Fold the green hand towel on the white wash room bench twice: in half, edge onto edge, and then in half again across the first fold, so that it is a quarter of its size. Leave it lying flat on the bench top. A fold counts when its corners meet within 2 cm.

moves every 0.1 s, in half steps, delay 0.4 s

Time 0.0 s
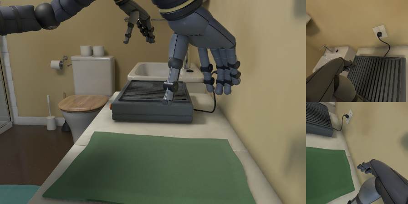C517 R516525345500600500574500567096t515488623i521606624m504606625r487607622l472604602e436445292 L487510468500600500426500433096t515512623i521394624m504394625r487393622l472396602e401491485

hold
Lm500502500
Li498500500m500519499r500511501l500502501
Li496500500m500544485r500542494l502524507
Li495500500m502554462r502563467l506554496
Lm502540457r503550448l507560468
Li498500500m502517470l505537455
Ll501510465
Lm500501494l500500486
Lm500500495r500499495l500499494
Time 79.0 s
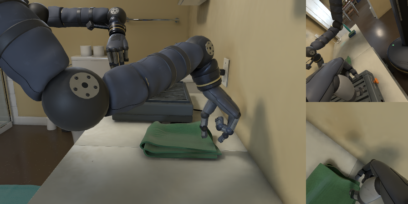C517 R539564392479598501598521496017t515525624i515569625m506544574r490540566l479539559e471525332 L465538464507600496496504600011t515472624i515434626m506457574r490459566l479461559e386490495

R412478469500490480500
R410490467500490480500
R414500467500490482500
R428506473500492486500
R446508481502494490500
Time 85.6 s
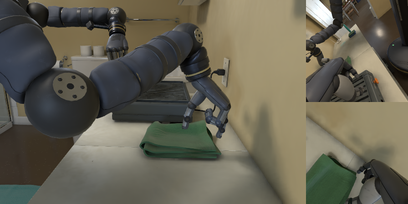C517 R532560387476597501597524495049t515503625i515591626m506544574r490540566l479539560e470525326 L465538464507600496496504600011t515472624i515434626m506457574r490459566l479461559e386490495

R502530500500500504500
R498524500500500504500
R494514500500500504500
R488506500
R484500500
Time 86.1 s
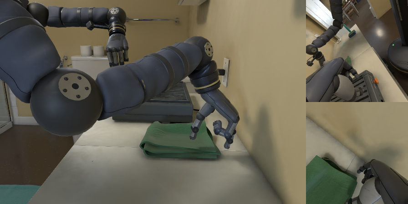C517 R537568387475597501597525495050t515502625i515591626m506544574r490540566l479539560e470525329 L465538464507600496496504600011t515472624i515434626m506457574r490459566l479461559e386490495

R484498502
R486494502
R486492500
R488492500
R490494500
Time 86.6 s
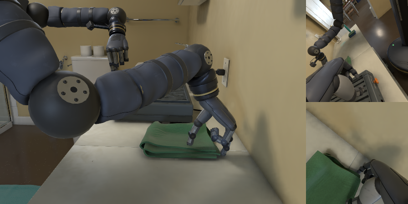C517 R534571387472596501596528495050t515502625i515591626m506544574r490540566l479539560e469527329 L465538464507600496496504600011t515472624i515434626m506457574r490459566l479461559e386490495

hold
R496500500
R498502500
hold
hold
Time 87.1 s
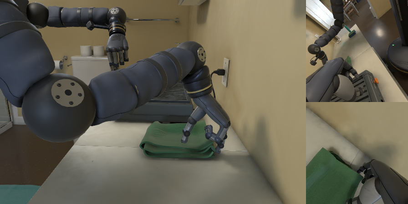C517 R531570387472596501596528495050t515502625i515591626m506544574r490540566l479539560e467527327 L465538464507600496496504600011t515472624i515434626m506457574r490459566l479461559e386490495

hold
R504500500
R510500500
R514500500
R516498500
R516496500500500498500
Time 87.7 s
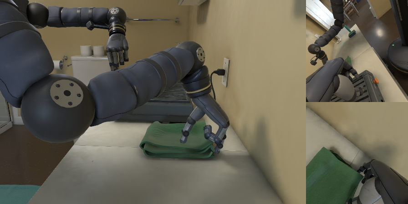C517 R531570387472596501596528495050t515502625i515591626m506544574r490540566l479539560e467527327 L465538464507600496496504600011t515472624i515434626m506457574r490459566l479461559e386490495

R514494498500500496500
R510484498500500494500
R504472500500500494500
R494464502500500494500e506490488
R484462502
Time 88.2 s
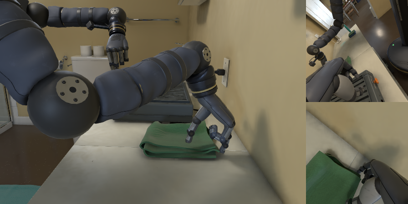C517 R534570387472596501596528495050t515502625i515591626m506544574r490540566l479539560e469526329 L465538464507600496496504600011t515472624i515434626m506457574r490459566l479461559e386490495

R472470502500500496500
R466480503500500496500
R478490502
hold
R500500500
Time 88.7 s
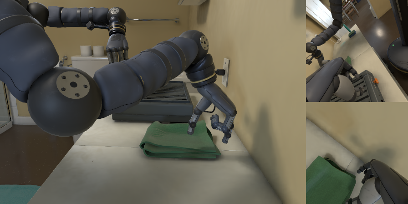C517 R534562387477597501597523495050t515502625i515591626m506544574r490540566l479539560e470524327 L465538464507600496496504600011t515472624i515434626m506457574r490459566l479461559e386490495

hold
R496500500
R482496500500500498500
R464492497500500496500
R438490495498500494500
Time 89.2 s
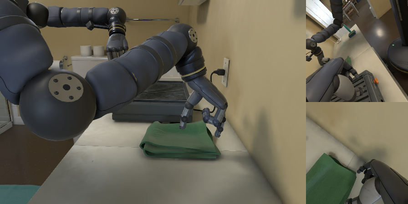C517 R530560388479598501598521495050t515502625i515591626m506544574r490540566l479539560e469525325 L465538464507600496496504600011t515472624i515434626m506457574r490459566l479461559e386490495

R416494495
R402500495500500494500
R396506496500500492500
R398514498500500494500
R404520501500500496500
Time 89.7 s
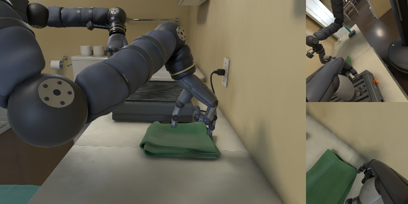C517 R522558387482598501598518495050t515502625i515591626m506544574r490540566l479539560e465526321 L465538464507600496496504600011t515472624i515434626m506457574r490459566l479461559e386490495

R420526501
R440530501498500498500e472508486
R462530501e482506490
R476528500
R484526500
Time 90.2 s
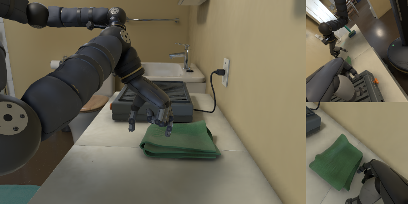C517 R496561387488599501599512495050t515502625i515591626m506544574r490540566l479539560e453531313 L465538464507600496496504600011t515472624i515434626m506457574r490459566l479461559e386490495

R488522500
R490518502
R490516502
R490512500
R492508500
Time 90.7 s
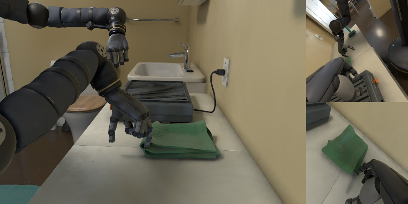C517 R485568387489599500599511495050t515502625i515591626m506544574r490540566l479539560e447533310 L465538464507600496496504600011t515472624i515434626m506457574r490459566l479461559e386490495

R492504500
R490502500
R488502502
R490502502i500498500
R494500500
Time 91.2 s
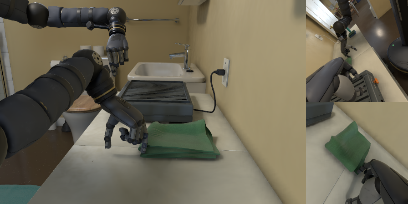C517 R483572387489599500599511495051t515502625i515592626m506544574r490540566l479539560e444534310 L465538464507600496496504600011t515472624i515434626m506457574r490459566l479461559e386490495

hold
hold
hold
R498496500i499498500
R498490500
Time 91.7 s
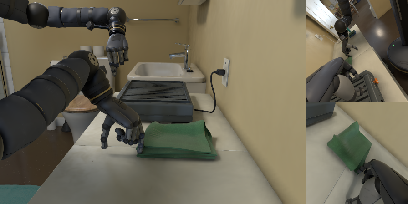C517 R480572387489599500599511495051t515502625i515592625m506544574r490540566l479539560e443535310 L465538464507600496496504600011t515472624i515434626m506457574r490459566l479461559e386490495

R500480498
R504468494500500498500t500495500i500506500
R506454490500498496500t500487499i501511500
R508444484500496492500t500487499i501512499
R516440474500492488500i500509498e524466468
R525440462500488488500
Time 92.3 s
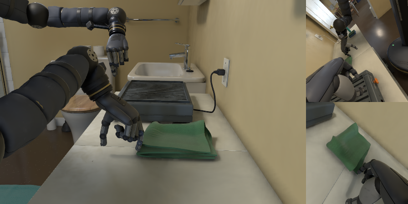C517 R480569386489599500599511495050t515502625i514590625m506544574r490540566l479539560e444534310 L465538464507600496496504600011t515472624i515434626m506457574r490459566l479461559e386490495

R531444452500486488500i500502499
R535448447500486486500
R535458445500486486500
R533470444500486486500
R527480450500490490500
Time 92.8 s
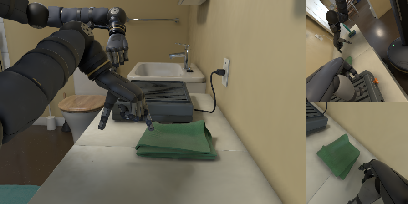C517 R485554379499600500600501502071t515488623i515605624m506544574r490540566l479539560e449527303 L465538464507600496496504600011t515472624i515434626m506457574r490459566l479461559e386490495

R519488460500494494500
R510494478
hold
hold
hold
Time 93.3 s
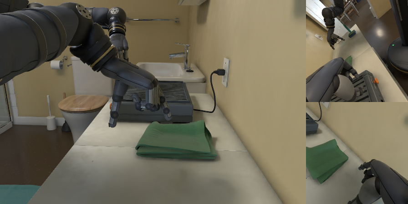C517 R494545364510600501598490514071t515488623i515605623m506544574r490540566l479539560e442508283 L465538464507600496496504600011t515472624i515434626m506457574r490459566l479461559e386490495

hold
hold
hold
hold
hold
hold
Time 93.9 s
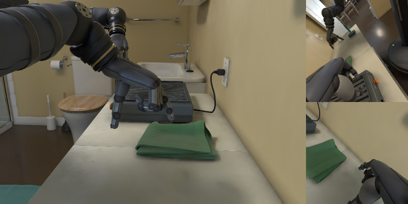C517 R495545364510599501598490514071t515488623i515605623m506544574r490540566l479539560e442508282 L465538464507600496496504600011t515472624i515434626m506457574r490459566l479461559e386490495

hold
hold
hold
hold
hold
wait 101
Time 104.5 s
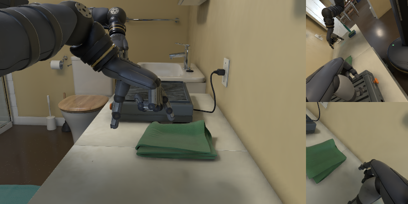C517 R495545364510599501598490514071t515488623i515605623m506544574r490540566l479539560e442508282 L465538464507600496496504600011t515472624i515434626m506457574r490459566l479461559e386490495

done
